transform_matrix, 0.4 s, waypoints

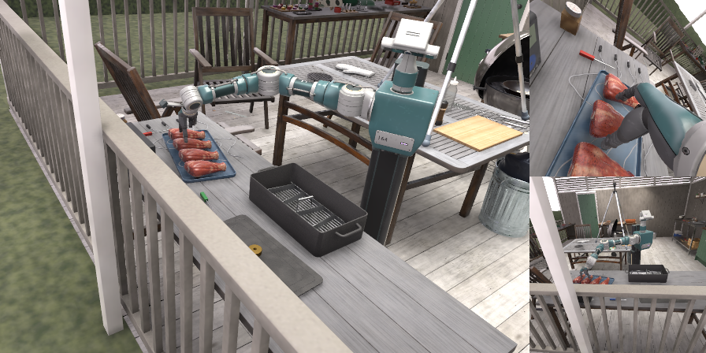R 216 -796 81, 0 1 -100, -76 -65 0, 90, tips 15 -6 125, 23 96 127, 6 102 126, -10 40 66, -21 39 59. Base. Camera 1642 147 888, -80 -32 -50, -41 91 8
matrix: 0.649 -0.761 -0.002 0.216 -0.761 -0.649 0.007 -0.796 -0.006 -0.003 -1.000 0.081; gripper: 0.090; thumb: 0.015 -0.006 0.125; index: 0.023 0.096 0.127; middle: 0.006 0.102 0.126; ring: -0.010 0.040 0.066; little: -0.021 0.039 0.059
base: 0.000 0.000 0.000

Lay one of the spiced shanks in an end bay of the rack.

matrix: 0.649 -0.761 -0.011 0.217 -0.761 -0.649 0.000 -0.797 -0.007 0.008 -1.000 0.039; gripper: 0.086; thumb: 0.015 0.000 0.126; index: 0.023 0.099 0.126; middle: 0.006 0.099 0.126; ring: -0.010 0.040 0.065; little: -0.021 0.040 0.059
